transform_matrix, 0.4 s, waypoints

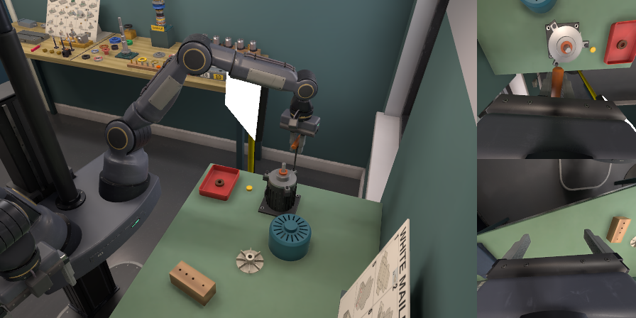R 318 -289 1081, 0 0 -100, 0 100 0, 110. L 511 477 1042, 0 0 -100, -100 -6 0, 16. Camera 841 -414 1751, -41 66 -63, 85 52 0
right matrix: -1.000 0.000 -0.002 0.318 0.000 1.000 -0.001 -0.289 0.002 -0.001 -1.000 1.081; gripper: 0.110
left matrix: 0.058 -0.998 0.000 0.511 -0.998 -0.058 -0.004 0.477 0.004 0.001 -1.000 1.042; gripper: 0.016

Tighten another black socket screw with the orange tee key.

right matrix: -1.000 0.000 -0.001 0.318 0.000 1.000 0.000 -0.289 0.001 0.000 -1.000 1.081
left matrix: 0.854 -0.520 0.001 0.512 -0.520 -0.854 -0.004 0.476 0.003 0.003 -1.000 1.042; gripper: 0.000
